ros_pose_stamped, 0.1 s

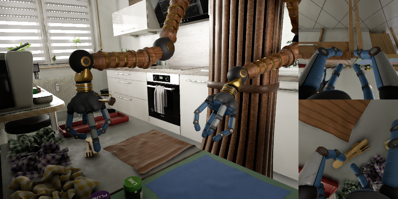R 765 -89 806, 0 -1 -100, 98 -21 0, 26, tips 0 -23 163, 146 0 157, 0 23 163, -146 0 158. L 386 156 788, 70 0 -71, -50 71 -49, 56, tips 0 38 179, 38 0 179, 0 -38 179, -37 0 179. Base. Camera 1007 630 1100, -58 -79 -22, -80 60 -5
right_pose: {position: {x: 0.7654, y: -0.0893, z: 0.8056}, orientation: {x: 0.779, y: 0.627, z: -0.001, w: 0.003}}
right_gripper: {position: 0.0256}
right_thumb: {thumb_x: 0.0000, thumb_y: -0.0226, thumb_z: 0.1630}
right_index: {index_x: 0.1460, index_y: -0.0001, index_z: 0.1574}
right_middle: {middle_x: 0.0002, middle_y: 0.0226, middle_z: 0.1633}
right_ring: {ring_x: -0.1459, ring_y: -0.0001, ring_z: 0.1576}
left_pose: {position: {x: 0.3856, y: 0.1565, z: 0.7884}, orientation: {x: -0.350, y: 0.856, z: -0.145, w: 0.351}}
left_gripper: {position: 0.0559}
left_thumb: {thumb_x: 0.0000, thumb_y: 0.0377, thumb_z: 0.1791}
left_index: {index_x: 0.0378, index_y: 0.0000, index_z: 0.1792}
left_middle: {middle_x: 0.0001, middle_y: -0.0378, middle_z: 0.1791}
left_ring: {ring_x: -0.0373, ring_y: 0.0001, ring_z: 0.1791}
base: {forward: 0.0000, left: 0.0000, turn_left: 0.000}

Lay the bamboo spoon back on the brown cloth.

right_pose: {position: {x: 0.7639, y: -0.0880, z: 0.7946}, orientation: {x: 0.780, y: 0.626, z: 0.000, w: 0.004}}
right_gripper: {position: 0.0259}
right_thumb: {thumb_x: 0.0000, thumb_y: -0.0230, thumb_z: 0.1630}
right_index: {index_x: 0.1460, index_y: -0.0002, index_z: 0.1573}
right_middle: {middle_x: 0.0002, middle_y: 0.0225, middle_z: 0.1633}
right_ring: {ring_x: -0.1463, ring_y: -0.0001, ring_z: 0.1570}
left_gripper: {position: 0.0561}
left_thumb: {thumb_x: 0.0000, thumb_y: 0.0378, thumb_z: 0.1791}
left_index: {index_x: 0.0378, index_y: 0.0000, index_z: 0.1791}
left_middle: {middle_x: -0.0007, middle_y: -0.0376, middle_z: 0.1790}
left_ring: {ring_x: -0.0376, ring_y: 0.0000, ring_z: 0.1793}
base: {forward: -0.0001, left: 0.0000, turn_left: 0.000}
